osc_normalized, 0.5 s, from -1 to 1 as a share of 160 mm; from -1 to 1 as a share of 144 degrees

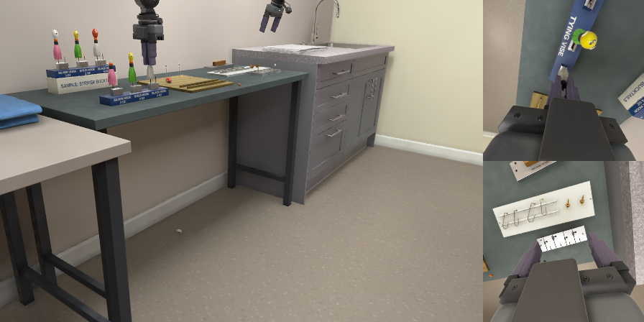R 256 -450 1042, 34 0 -94, 0 -100 0, 94. L 180 406 943, 0 1 -100, 97 22 0, 12. Base. Camera -908 1319 1099, 56 -75 -35, -80 -60 3

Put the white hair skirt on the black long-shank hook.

[0.000, 0.000, 0.000, 0.000, 0.000, 0.000, -1.00, 0.000, 0.000, 0.000, -0.002, -0.002, 0.000, 0.31, 0.000, 0.000, 0.000]
